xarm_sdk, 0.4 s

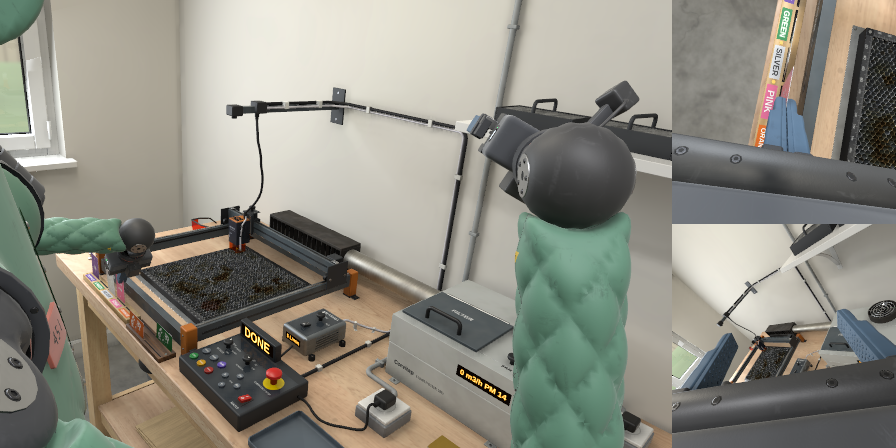R 670 -111 676, 59 80 -10, 72 -57 -40, 110. L 311 853 102, -14 55 -82, 97 25 0, 0. Base. Camera 170 -541 790, 47 81 -35, 87 -48 8
right.set_servo_cartesian([670.2, -110.7, 675.8, -103.9, -65.5, -23.4])
right.set_gripper_position(850)
left.set_servo_cartesian([311.2, 852.6, 102.0, 179.9, -35.0, 104.7])
left.set_gripper_position(0)
base.move(0.0, 0.0, 0.0)

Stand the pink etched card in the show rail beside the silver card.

right.set_servo_cartesian([670.3, -110.8, 675.8, -103.7, -65.5, -23.6])
left.set_servo_cartesian([310.3, 852.5, 94.6, 180.0, -34.8, 104.6])
